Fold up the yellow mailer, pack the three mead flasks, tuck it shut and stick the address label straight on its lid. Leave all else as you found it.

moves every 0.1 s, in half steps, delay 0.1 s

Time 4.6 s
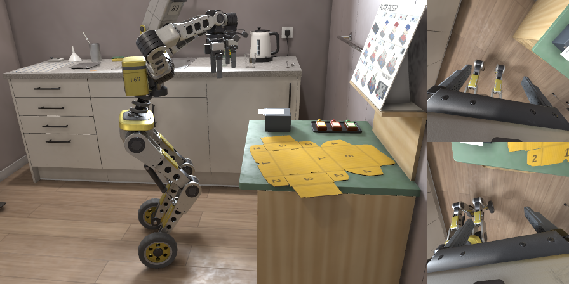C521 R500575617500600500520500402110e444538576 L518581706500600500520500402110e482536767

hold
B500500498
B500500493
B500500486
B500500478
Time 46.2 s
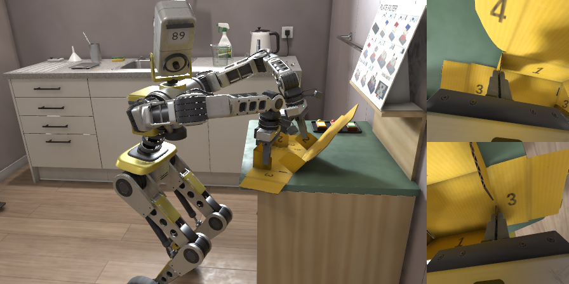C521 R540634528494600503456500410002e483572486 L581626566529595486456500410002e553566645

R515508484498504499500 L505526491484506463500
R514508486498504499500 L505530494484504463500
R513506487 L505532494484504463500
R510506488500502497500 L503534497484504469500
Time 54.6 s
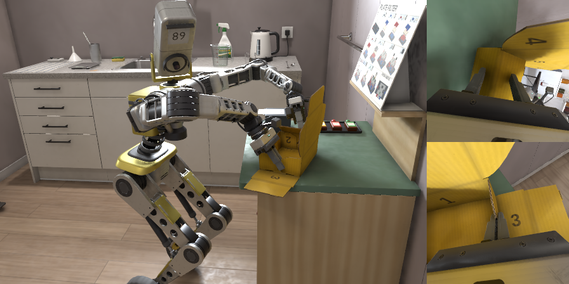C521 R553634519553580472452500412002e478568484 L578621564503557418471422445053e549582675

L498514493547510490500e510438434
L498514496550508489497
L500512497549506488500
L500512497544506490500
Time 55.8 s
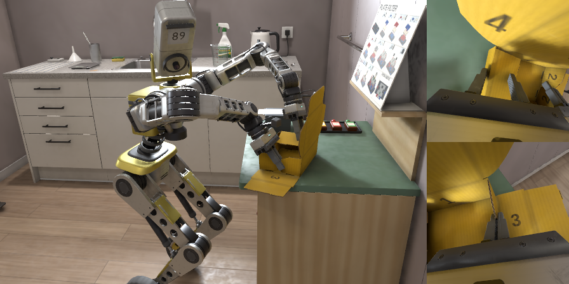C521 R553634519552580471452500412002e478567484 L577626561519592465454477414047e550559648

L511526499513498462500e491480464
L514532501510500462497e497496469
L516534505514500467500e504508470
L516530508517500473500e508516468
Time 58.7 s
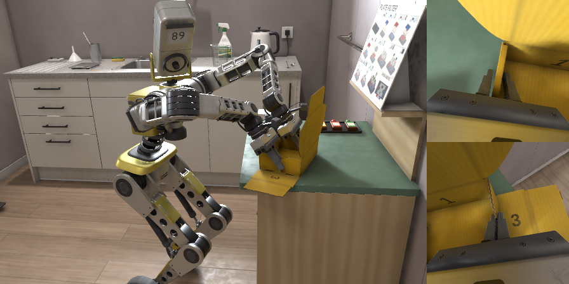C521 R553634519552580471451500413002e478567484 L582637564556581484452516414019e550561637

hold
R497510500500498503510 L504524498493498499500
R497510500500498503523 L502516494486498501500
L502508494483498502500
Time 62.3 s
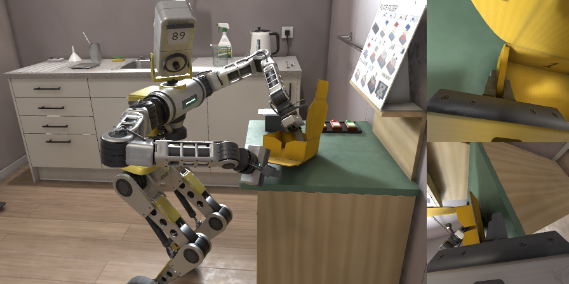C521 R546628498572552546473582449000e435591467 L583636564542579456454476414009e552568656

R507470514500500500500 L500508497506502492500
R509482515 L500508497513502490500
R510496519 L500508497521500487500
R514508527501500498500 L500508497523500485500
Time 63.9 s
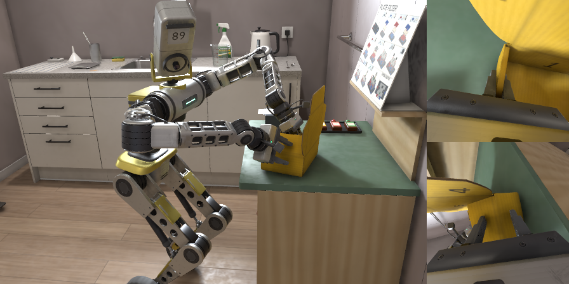C521 R556621518570555545472580447052e449582469 L582636563551582472453500412009e552563645

R507512514466490529500
R505512507462492531500e557444534
R503512505462492531497e559444541
R502512504463492532500
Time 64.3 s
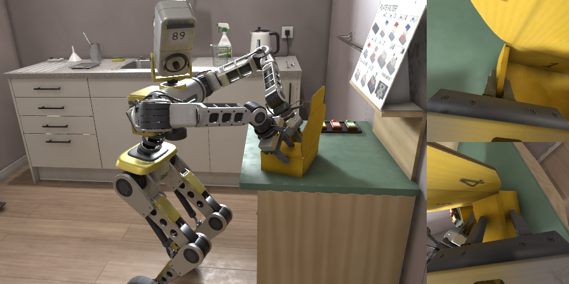C521 R558622521554578532462557427052e461571474 L582636563551582473453500412009e552563645

R502510501465494531500
R502508501478498518500
R500506500492500506500
hold
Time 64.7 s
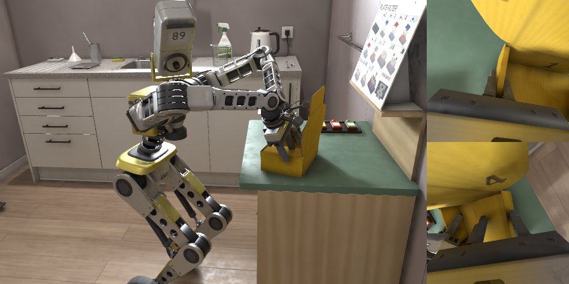C521 R558624522539591517456535417050e472563482 L582636563551581473453500412009e552563645

hold
R501504498497500500500
R503510500482502500500
R503518500466504498496
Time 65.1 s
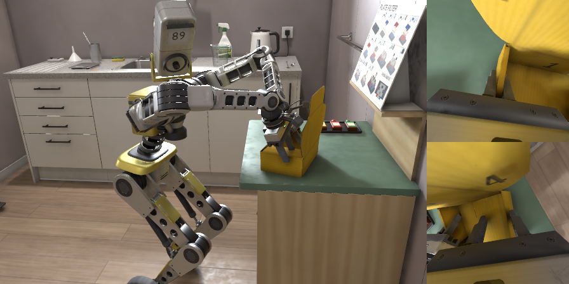C521 R558624522539591517456534417050e472563483 L582636563551581473453500412009e552563645

R503522500459504493500
R503524497461504491495
R504526493462504490500
R506532489463502488500e528496528
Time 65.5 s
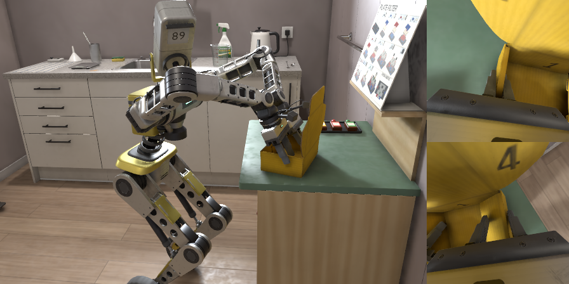C521 R558628521543589486454508411041e477555490 L582636563552581473453500412009e552563645

R505532484465500492500e531508523
R502530481467500496500e532512521
R504522485476500501500e526514516
R503514490483500504489e519516508
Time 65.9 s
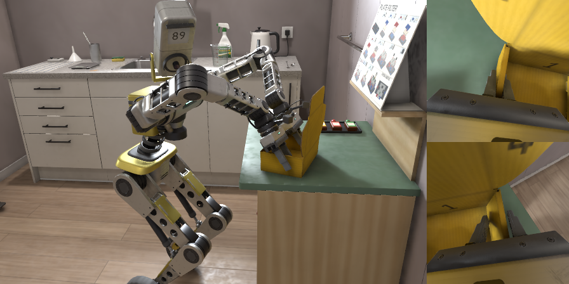C521 R559634518547581465454488412041e484555496 L582636563552581473453500412009e552563645

R500506490
R496502486497502503490
R494500485497502503490
R496500486495502503490
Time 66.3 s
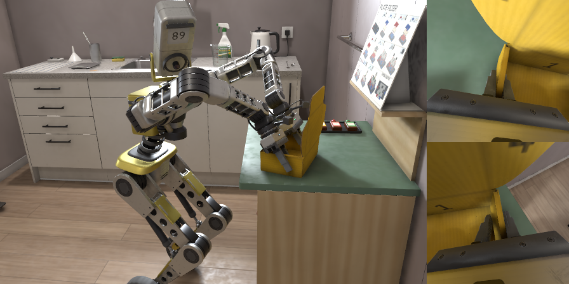C521 R559634517547580462454485412024e485557496 L582636563552581473453500412009e552563645

R496500489
R498500496497500503497
hold
R501504496
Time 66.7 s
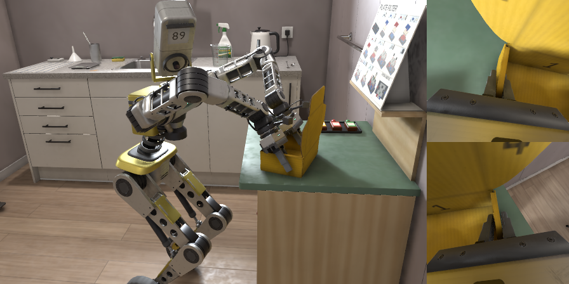C521 R558634516546580462455484412016e484557495 L582636563552581472453500412009e552563645

R501510496
R500518497
R498526496
R498534496497502503500e513524497
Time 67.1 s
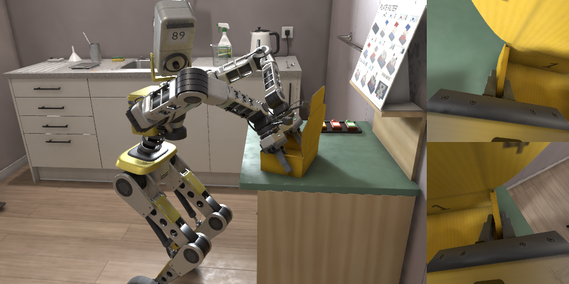C521 R558634515547580461455484412017e484557495 L582636563552581472453500412009e552563644

R498542496e515534494
R497546497e517532496
R498544496e517524501
R498542496496500505510
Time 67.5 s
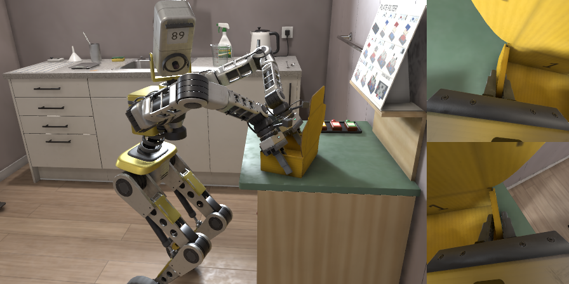C521 R558636515547579462454485412017e484561493 L582636563552581472453500412009e552563644

hold
hold
hold
hold
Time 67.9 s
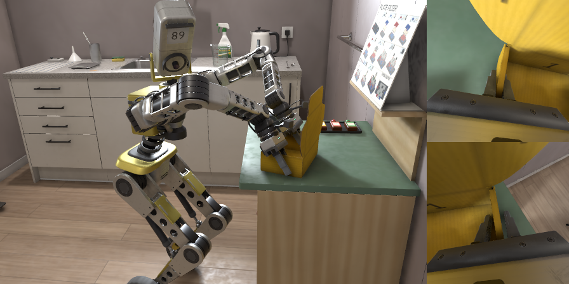C521 R558637515545581462455484412027e485561493 L582636563552581473453500412009e552563644

R503534497495502496492
hold
hold
hold
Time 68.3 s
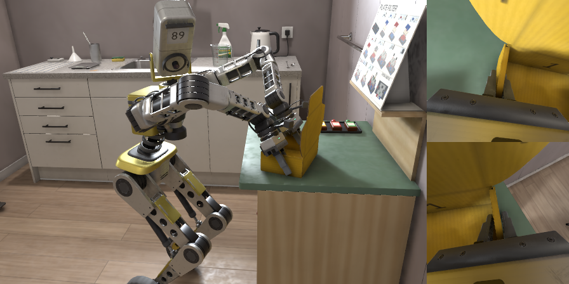C521 R558637515544581462455484412019e485561493 L582636563552581473453500412009e552563644

hold
R503520500501500493504 L500508503
R506506502509500489509 L499508507500500500500
R505490504511500486500 L498508509500498500500
R506474505513498487500 L498508512
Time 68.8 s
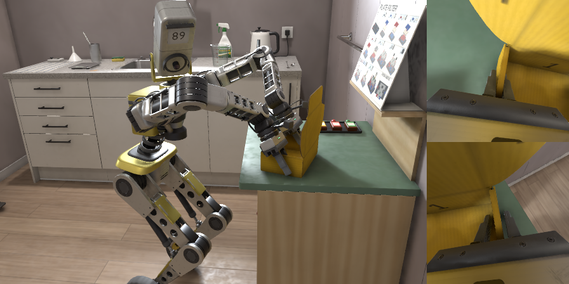C521 R558636516547582467455490411028e483562492 L582636563552581473453500412009e552563645

R503452513513496497500 L497508516500498500500
R497434516512496507500 L495508519500494500500
R496426517511494512500 L496508520500494500500
R491430514513498513500 L496508517501494498513
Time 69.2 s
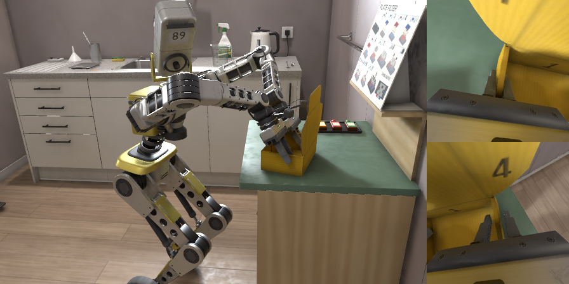C521 R558625519547585476457498410028e478559489 L581636566552581474456500410009e552563647

R483446499525518510500 L500498513504496498500e496490499
R474462481536540506500 L502486507504496498515e491482495
R470468473542550506500 L500458503505498504500
R469468475543552504500e459502474 L495436503503498513500
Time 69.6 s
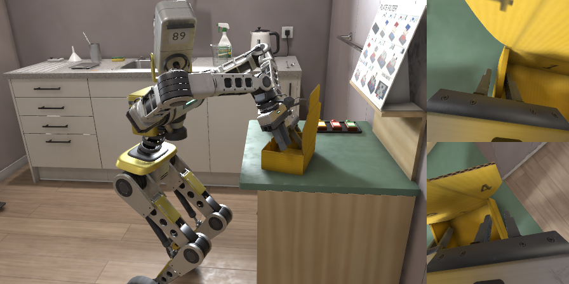C521 R554614517538592488441514420028e473557487 L581634569553582479459503409029e550561647

R469466475542554506500 L492426509502496520500
R472468474541554507500 L489428514498492524506
R475472477538554508500 L491448524490480528500
R479476478536554509500 L495472537484470529519
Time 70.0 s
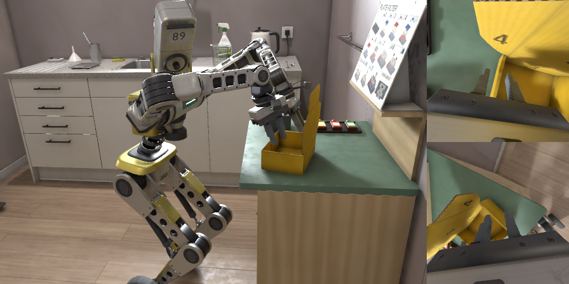C521 R548607513533594502417530453028e464558481 L579620571543588481462498407035e547556651

R482480480534556512500 L504490545486464527500
R487482481530556517500e488494498 L514500545488460524500
R490486484528556520500e499490504 L522508549489458522500
R493490486526558522500e503492505 L525512552489456522500
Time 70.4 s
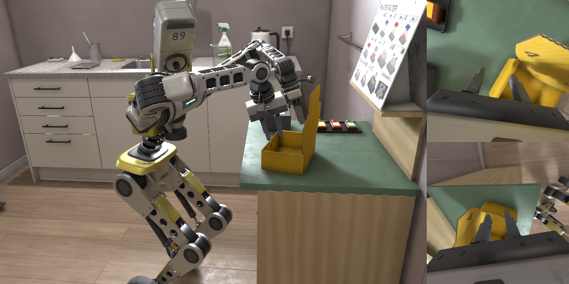C521 R543602508528595514404528500028e459558479 L580616580529594481489483402054e547557660

R495492488525558523500 L527512553489454522500
R496492486524556525500 L528512554491454521500
R497492487524556525500 L531510554491456521500
R496492489525558523500 L532510552491456521500
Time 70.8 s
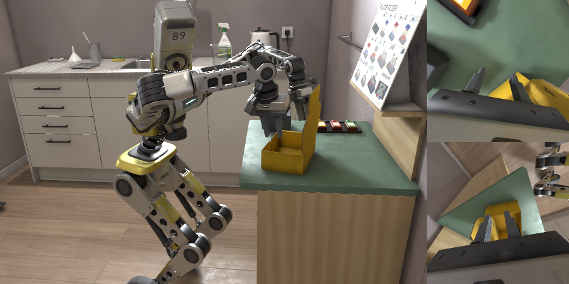C521 R542600505519595524414505550028e461557480 L587618593518597482531477408054e546561667

R496492489525558523500 L532510552491454521500e495510522
R497490487524558525500 L532510552491454521500
R499490489524558525500 L535508552491454521500
R499490489525558523500e496496502 L534510553491456521500
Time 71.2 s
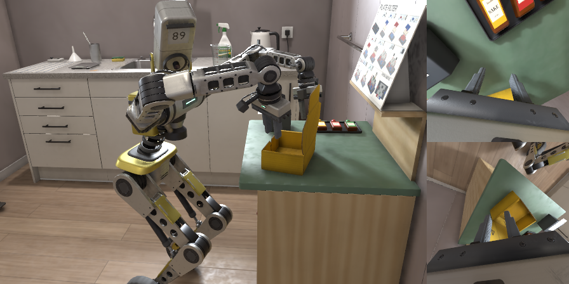C521 R541597502515593534445479581028e461557480 L595620604509597479564479426054e546564672

R497490487525556523500 L535508552491456521500
R499488489523556522500 L538508552491454521500
R500490487524558525500 L541510551491454521500
R500490487524558525500 L541510554491456521500
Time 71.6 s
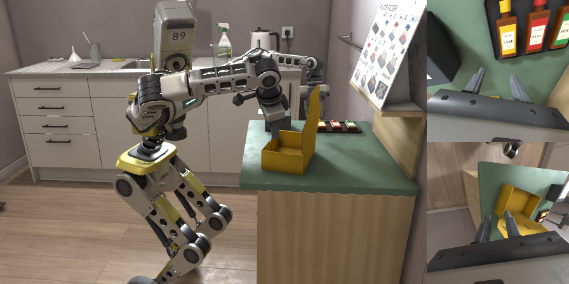C521 R541595500517588545489456589028e460557480 L603622615501597474588487455054e546569675

R500490487525558523500 L542508553491456521500
R502490488523554522500e486512489 L540506549489458520500
R501494493514532514500 L526504529494474511500
R500498497
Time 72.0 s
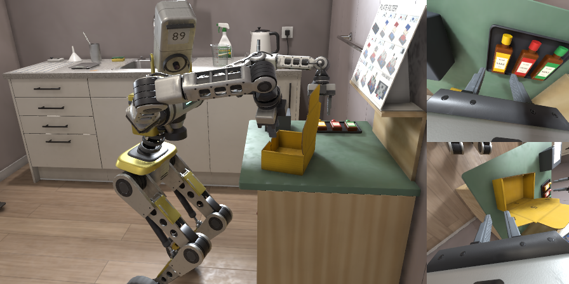C521 R541593497523582552532443576028e458558479 L612624626495594466599500485054e548573673

R500500500500502500500 L500500500
L500500500500500500500
hold
hold
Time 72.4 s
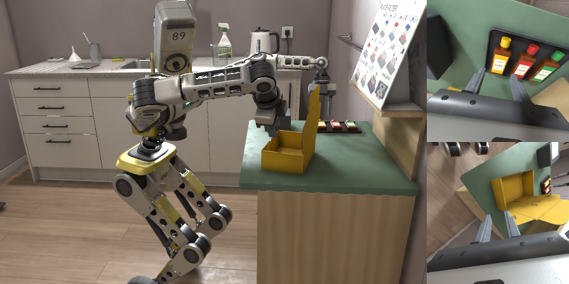C521 R541593497523582552534443575028e457559478 L613624627496594466599500487054e548573673

hold
hold
R499500502
R497498500
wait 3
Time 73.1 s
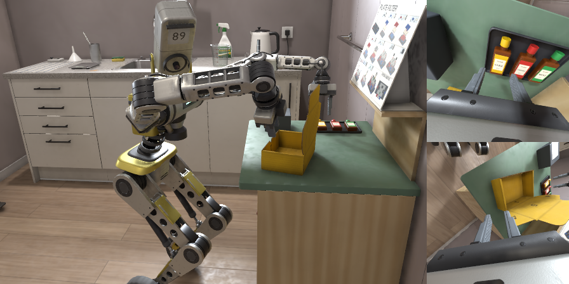C521 R541593497523582552534443575028e457559478 L613624627495594466599500487054e548573673

L501532498
L501562498e506514499
L502560501e506514499
L500540500500500500492
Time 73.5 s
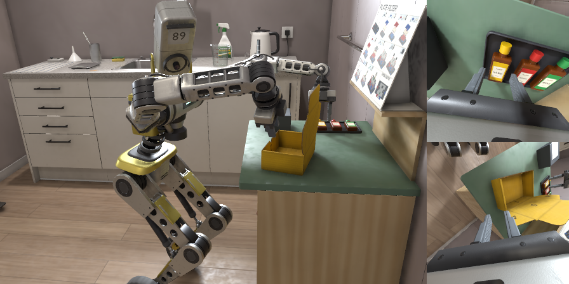C521 R541593497523582552534443575028e457559478 L613632627495594466599500487054e549575673

L500528500
L500518500
L500508500
hold
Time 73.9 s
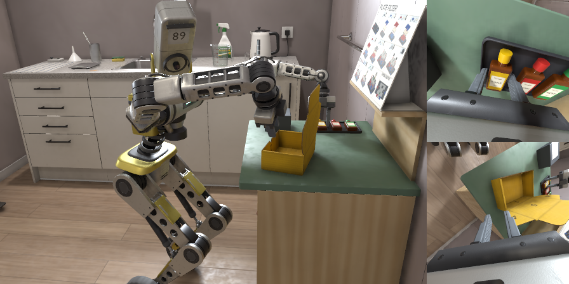C521 R541593497523582552534443575028e457558478 L613638626495594466599500487046e550577673

hold
L500500500500500500460
L500500500500500500460
L500500500500500500460
